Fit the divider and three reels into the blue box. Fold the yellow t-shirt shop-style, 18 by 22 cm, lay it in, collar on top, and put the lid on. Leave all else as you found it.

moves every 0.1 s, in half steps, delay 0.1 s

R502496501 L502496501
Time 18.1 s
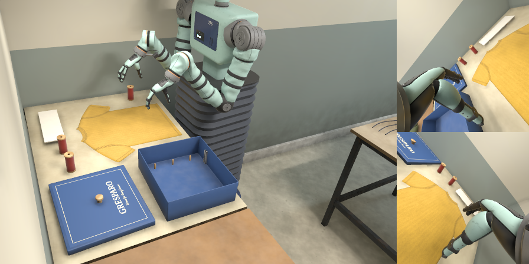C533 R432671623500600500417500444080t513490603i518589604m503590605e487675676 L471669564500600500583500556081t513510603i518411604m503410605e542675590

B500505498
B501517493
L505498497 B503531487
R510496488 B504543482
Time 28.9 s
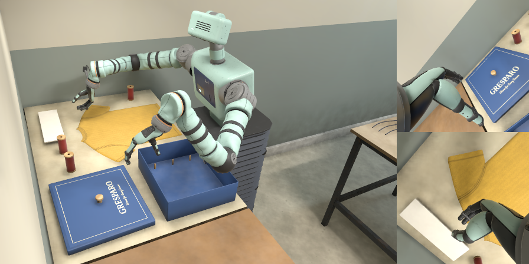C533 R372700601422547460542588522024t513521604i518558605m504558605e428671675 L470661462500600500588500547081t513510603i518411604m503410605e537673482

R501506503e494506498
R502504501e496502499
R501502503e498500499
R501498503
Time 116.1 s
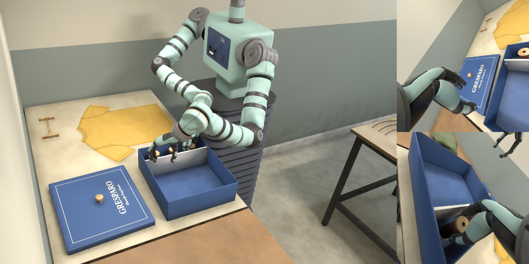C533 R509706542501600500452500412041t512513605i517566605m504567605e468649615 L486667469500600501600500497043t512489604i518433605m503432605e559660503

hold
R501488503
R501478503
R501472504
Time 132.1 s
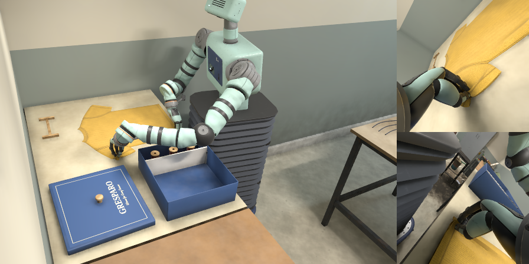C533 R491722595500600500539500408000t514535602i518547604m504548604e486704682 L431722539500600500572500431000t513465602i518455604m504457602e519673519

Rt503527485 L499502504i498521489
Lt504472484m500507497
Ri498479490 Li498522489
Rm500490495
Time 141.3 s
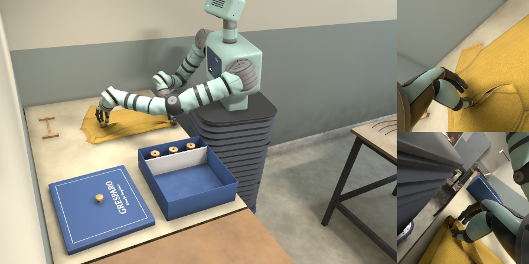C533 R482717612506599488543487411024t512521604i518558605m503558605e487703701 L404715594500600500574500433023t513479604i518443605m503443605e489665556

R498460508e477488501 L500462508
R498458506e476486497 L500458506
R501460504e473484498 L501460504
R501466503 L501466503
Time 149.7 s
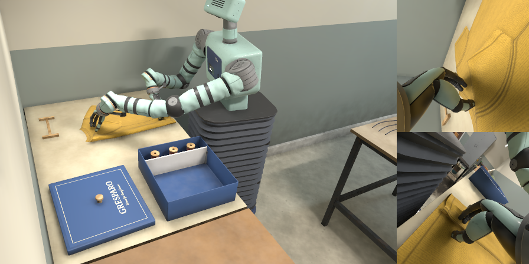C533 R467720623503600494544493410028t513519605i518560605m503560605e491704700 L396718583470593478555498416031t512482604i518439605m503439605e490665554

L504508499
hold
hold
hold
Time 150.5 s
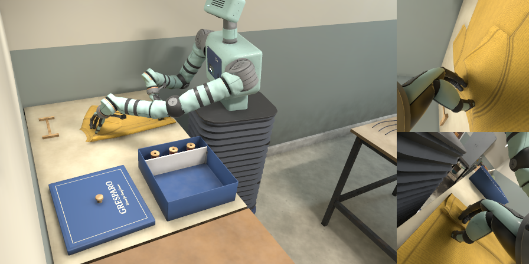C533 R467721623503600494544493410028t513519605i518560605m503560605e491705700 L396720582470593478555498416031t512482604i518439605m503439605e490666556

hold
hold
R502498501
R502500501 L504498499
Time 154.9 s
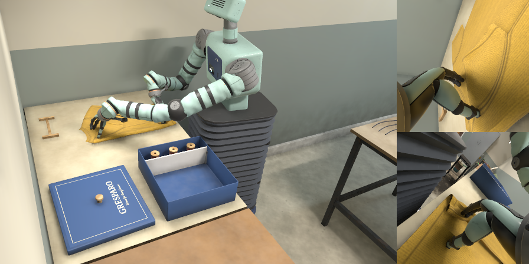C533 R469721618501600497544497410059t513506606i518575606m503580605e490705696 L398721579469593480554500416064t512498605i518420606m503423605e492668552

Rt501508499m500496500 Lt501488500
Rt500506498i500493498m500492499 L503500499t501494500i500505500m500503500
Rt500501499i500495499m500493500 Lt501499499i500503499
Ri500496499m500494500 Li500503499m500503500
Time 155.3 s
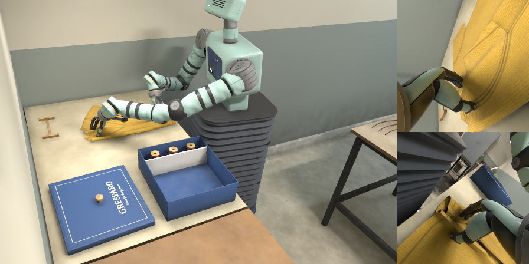C533 R469722618501600497544497410041t513517604i517568606m503574605e490705696 L398721579469593480554500416048t512487605i517426606m503427605e492668552

Ri500497500m500496500 Lm500503499
Ri500498500 Li501503500m500504500
Rt500499500
hold
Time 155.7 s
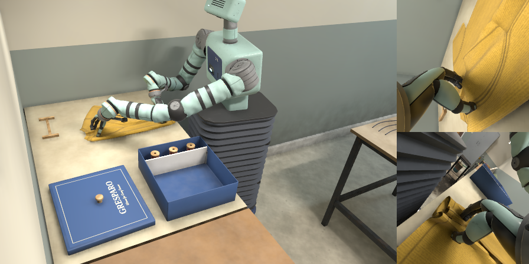C533 R469722617502600497544496410036t513518604i517565605m503568605e490705696 L398721579469593480554499416046t512488605i517428605m503431605e492668552

Rt500498500 Lm500501500
hold
Lt500501500
R500500500t500498501i500501500 L503498499
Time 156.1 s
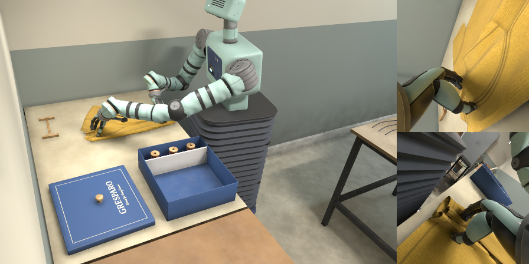C533 R469722617502600497544496410036t513517604i517565605m503568605e491705696 L398721579469593480554500416045t512488605i518428605m503433605e492668552

R500496500t500495501i500503500m500501500 L503494499
R502492501t500492501i500506501m500503501 L503490499
R502486501t500492500i500506500m500504500 L502484501
R502476501t500494500m500503500 L504474501m500501500
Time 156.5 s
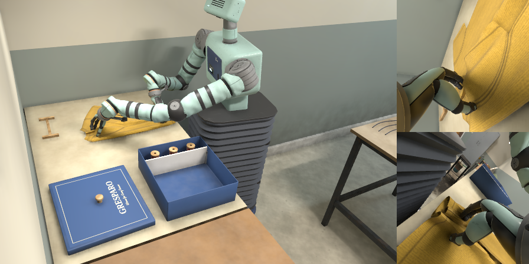C533 R469721617502600497544497410045t513512605i517569606m503570605e490705696 L398720578469593479554499416045t512489605i518430606m503433605e492668551

R502468501 L508466502t500503500m500497500
R500464500t500501500i500498500m500498500 L510462503t500506500i500497500m500494500
R499462497 L511456504t500508500i500494500m500492500
R495464496t500504500i500496500m500495500e475488492 L515454507t500504500i500497500m500497500
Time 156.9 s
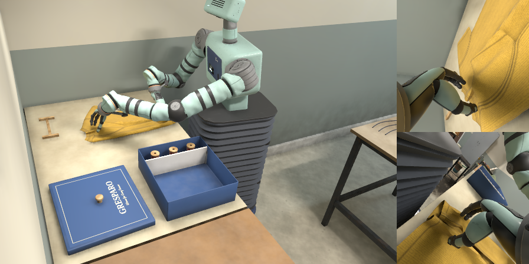C533 R469715618501600497544497410051t513508605i517571605m503571605e485702697 L399714579469593479554499416049t512491605i518429606m503430605e493666548

R493468496t500508500i500496500m500498500 L517458507
R495472496t500501500i500499500 L518464510t500497500i500503500m500503500
R495478496t500501500i500499500m500499500 L517474507t501496500i500501500m500501500
R497486497t501512498i500491499m500495499 L513482506t501487500i499507500m500504500
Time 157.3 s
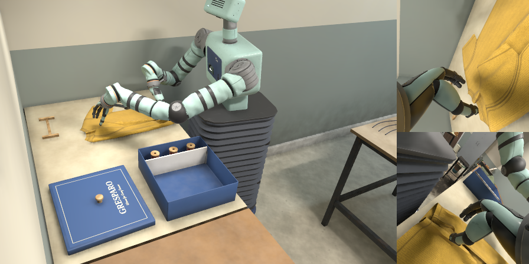C533 R467708617501600497544497410042t513513605i517567605m503568605e480699696 L402705581469593479554499416054t512494605i518427606m503428605e494665543

R499492497t500501500i500498500m500499500 Lt500499500i500499500m500501500
R500496500t500504500i500497500m500498500 Li500501500
Rt499496501i500502501
Ri500501500
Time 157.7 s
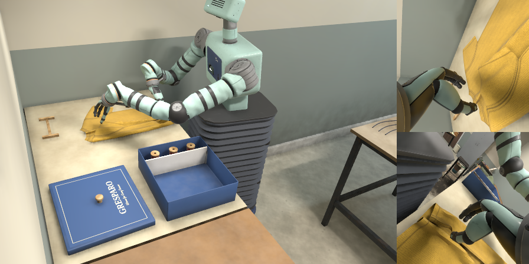C533 R466707616502600497544497410034t513517604i517563605m503565605e478698695 L403704581469593479554499416049t513491605i518429606m503429605e494665542

hold
hold
R490500499503510499500
R455508497511534497500
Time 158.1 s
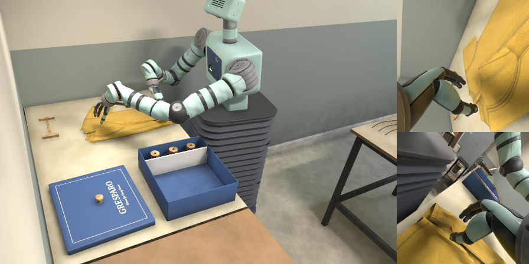C533 R466707616502600497544497410036t513515605i517564605m503564605e478698695 L403704581469593479554499416050t512492605i518429606m503429605e494665542

R408518494520566496500
R360524498525598495500e475484480
R322524514524626497500
R301518533518642503500
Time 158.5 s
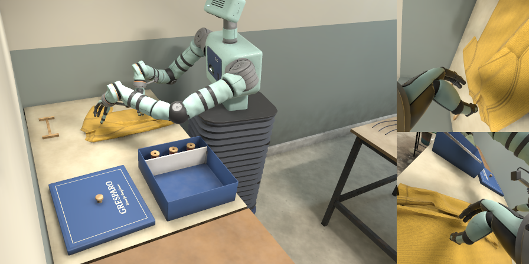C533 R442712616509599510486512402036t513515605i517564605m503564605e473695693 L403704581469593479554499416050t512492605i518430606m503429605e494665542

R300508551511646512500
R314496566502638520500e463468478
R344486571496618526500e467470486
R382480564496590528500
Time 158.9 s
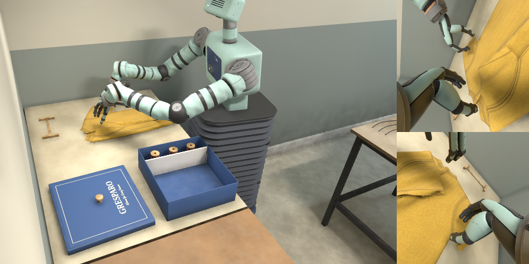C533 R399714628512599504407513465037t512515605i517564605m503564605e465689687 L403704581469593479554499416050t512492605i518430606m503429605e494665542

R425482546497558522500
R465488525498528512500
R491492508500510506500
hold
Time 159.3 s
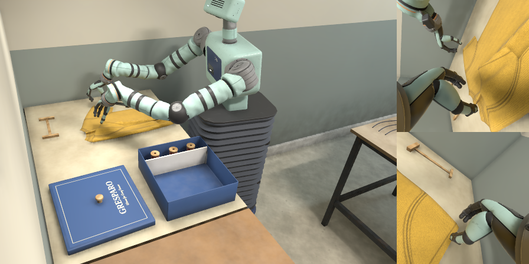C533 R385711636502600500400502501037t512515605i517564605m503564605e461685685 L403704581469593479554499416050t512492605i518430606m503429605e494665542

hold
hold
L507492513
L518484543502500501500e495492503
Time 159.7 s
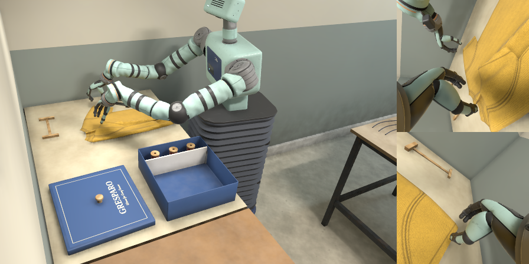C533 R385711637500600500400500502037t512515605i517564605m503564605e462685685 L403704582469593479554499416050t512492605i518430606m503429605e494665542

L539476583507500498500e494486500
L566474617512500495500e491482501
L598482637514500490500e491478501
L632496642515502484500e489476501
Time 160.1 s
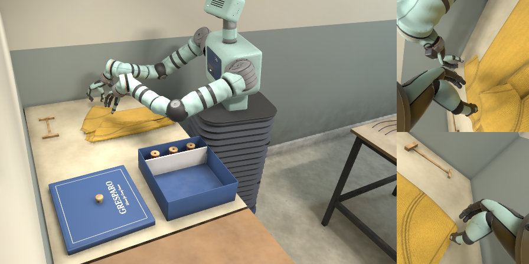C533 R385711637500600500400500502037t512515605i517564605m503564605e462685685 L411700599471594484554502416050t512492605i518430606m503429605e493662541

L661512630517504478500e490478499
L674522602517502472500e492478498
L668524571514500469500e494478498
L642522542509500471500e497482497
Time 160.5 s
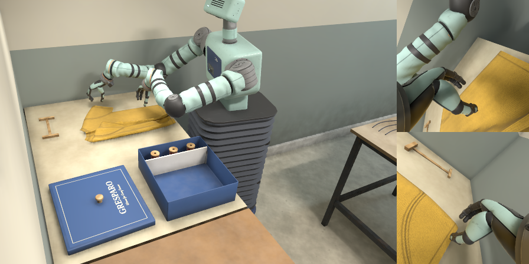C533 R385711637500600500400500502037t512515605i517564605m503564605e462685685 L445702627485599495554504416050t512492605i518430606m503429605e491657541

L598516520507500479500e497488497
L550506509504500489500e499492497
hold
hold
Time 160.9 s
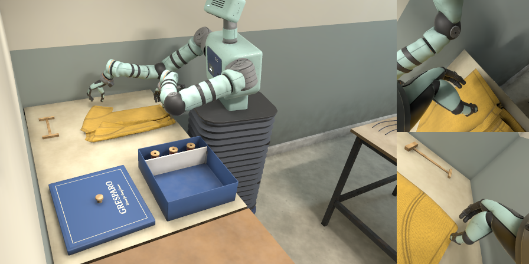C533 R385711637500600500400500502037t512515605i517564605m503564605e462685685 L467706633499600500555501416050t512492605i518430606m503429605e491655541

L503498499
hold
R504498501500498500500
R504500499503492499500
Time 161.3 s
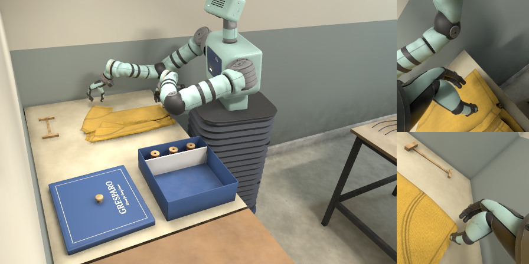C533 R385711637500600500400500502037t512515605i517564605m503564605e462685685 L467706633500600500555500416050t512492605i518430606m503429605e491654541

R506502500505480497500e497500501
R508506500506466494500e499502502
R510510501509454492500e501502504
R510510501510444495500e501502504
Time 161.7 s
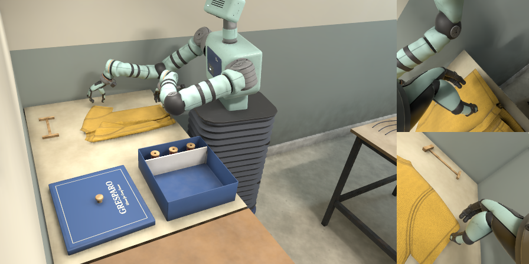C533 R386713637504600505402505482037t512515605i517564605m503564605e462685686 L467706633500600500555500416050t512492605i518430606m503429605e491654541

R510510501511436499500e502502507
R510508501510430503500e503502509
R506504502506426508500e504502508
R501502503504428514500e504504508
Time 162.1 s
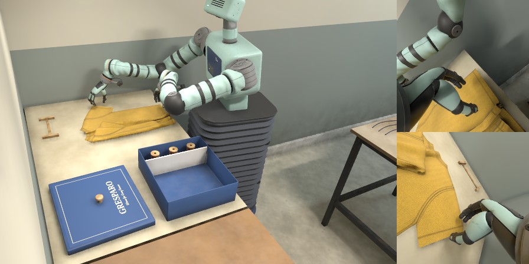C533 R387716637500599513419508442037t512515605i517564605m503564605e463686688 L467706633500600500555500416050t512492605i518430606m503429605e491654541

R497498501502434520500e502502507
R495496503499442523500
R493492502499450525500e503502505
R493490502499460523500e503504499
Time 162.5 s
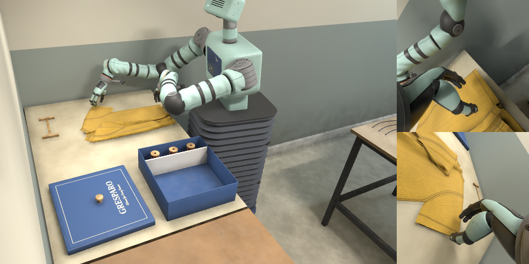C533 R386716638481598510457501410037t512515605i517564605m503564605e464687691 L467706633500600500555500416050t512492605i518430606m503429605e491654541

R496492501499472516500
R498494499501484511500
hold
R502496501499500502500
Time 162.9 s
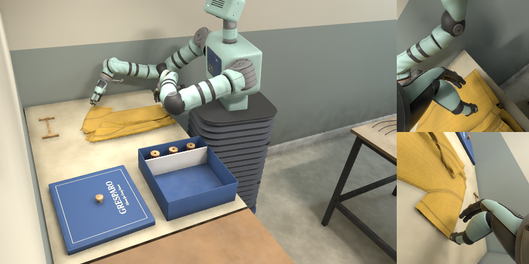C533 R384715638466594503479496402037t512515605i517564605m503564605e464688692 L467706633500600500555500416050t512492605i518430606m503429605e491654541

hold
R503496499500500500500
Rt500503499i500499500m500499500 Lt500499500i500501500m500502500
R503498499t500506499i500495500m500496500 L501498509t500493500i500507500m500507500
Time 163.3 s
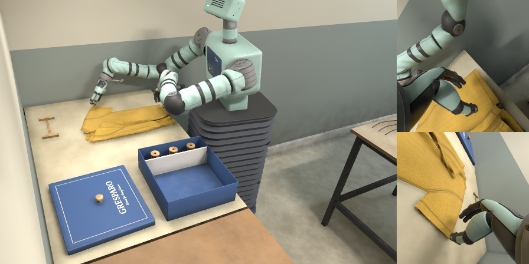C533 R384715638466594503479496402036t512515605i517564605m503564605e464688692 L467706633500600500555500416050t512492605i518430606m503429605e491654541

R504500501 L498500518t500488500i500511500m500512500
R504500501t500504500i500496500m500496500 L494500525t500488500i500512500m500512500
R502500501t500503500i500496500m500496500 L492502531500502500500t500498500i500503500m500501500
R503502499t500500501i500499500m500498500 L494504534t501488497i500509498m500504499
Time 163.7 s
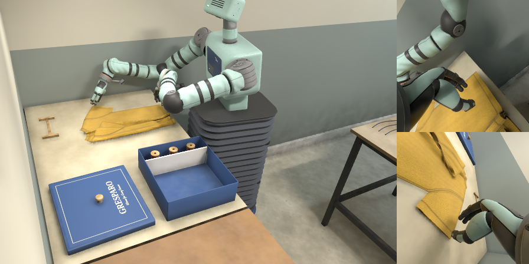C533 R384716638466594503479496402026t513521604i517559605m503560605e465688692 L466707637500600500554500416027t513481605i518441606m503441605e489655544

R503502499t500505499i500496499m500498500 L494504534t500498500i500503500m500503500
R504502499t500499500i500499500m500500501 L494506534t501494499i500506499m500503499
R504504499t500505499i500497500m500499500 L494508534t500503501i500499500m500501500
R503504499t501512497i500493499m500496499 L494512532500502500500t500501500m500501500
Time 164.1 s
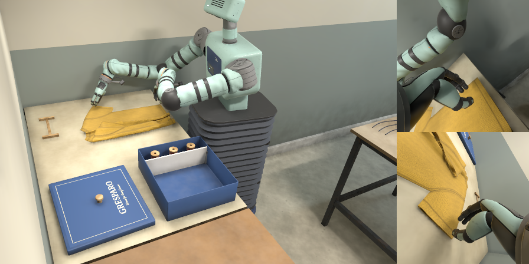C533 R384717638466594503479496402022t513523604i517556605m503558605e465688692 L464709645500600500554500416019t513476604i518446605m503443605e487656552

R503502499t500501500i501500500m500499500 L495514530
R503502499t500496501m500499500 L494516525
R503504499i500504501 L495518522502502501500
R503502499 L499518516
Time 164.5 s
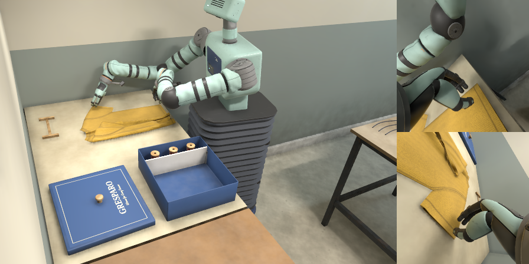C533 R384719638466594503479496402018t513525604i518555605m503556605e465689692 L462713652501600499553499415021t513477604i518444605m503444605e486659559

R504502499 L500518513
R504502499 L501520509
R503502499 L500518506
L501516504
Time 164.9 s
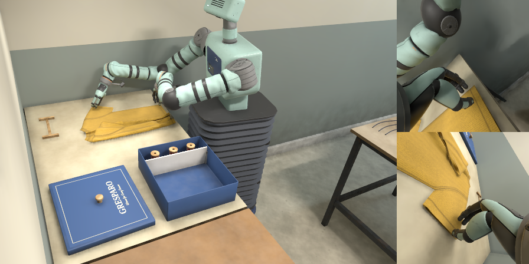C533 R384720638466594503479496402020t513523604i518556605m503556605e466689692 L461718655501600500552500415021t513477604i518444605m503444605e487662563

R503500499 L502514501500502500500
L503508499
hold
hold
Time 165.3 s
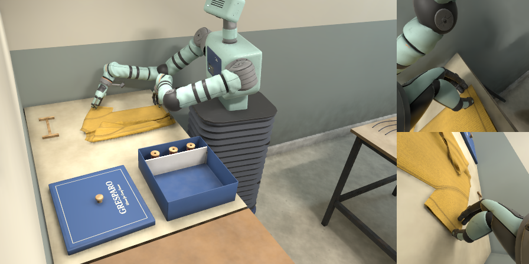C533 R384721638466594503479496402020t513523604i518556605m503556605e466689691 L461721655501600500551499414021t513477604i518444605m503444605e488664564

Lt500499500
Lt500495499i500503499m500502499
R503494499 Lt500500501i500500501m500499500
Li500499501m500499501
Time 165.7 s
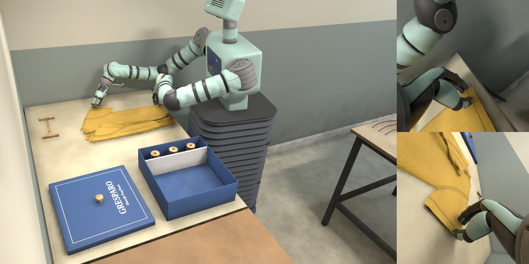C533 R384721638466594503479496402020t513523604i518556605m503556605e466689691 L461721655501600500551499414017t513475604i518445605m503445605e488664564

Lm500499501
Lt500501500
hold
hold
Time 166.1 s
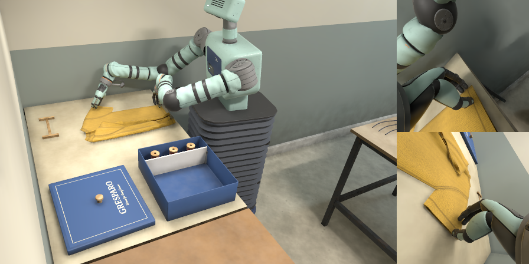C533 R384721638466594503479496402020t513523604i518556605m503556605e466689691 L461721655501600500551499414021t513477605i518444606m503444605e488664564

hold
R503498499 L503498499
R503500499 L503500499
R501502498 L503500499
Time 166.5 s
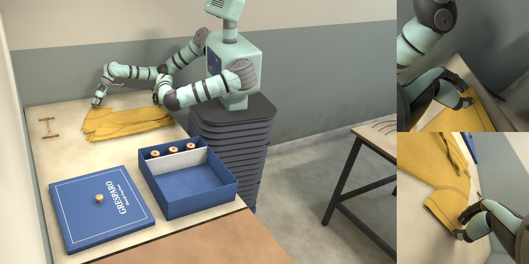C533 R384721638466594503479496402020t513523604i518556605m503556605e466689691 L461721655501600500551500414021t513477605i518444606m503444605e488664564

R501502498 L503500499
R500500500
R502500501
R502502501 L503500499
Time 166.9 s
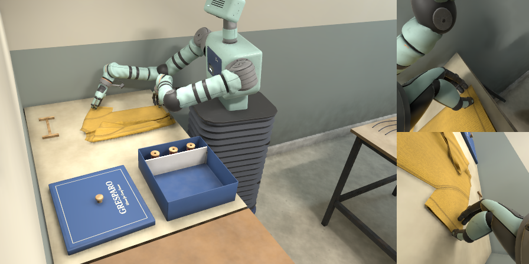C533 R384722638466594503479496402020t513523604i518556605m503556605e466689691 L461722655501600500552500414021t513477604i518444606m503444605e488664564

Lt500501500
hold
R500502500
Rt500499500
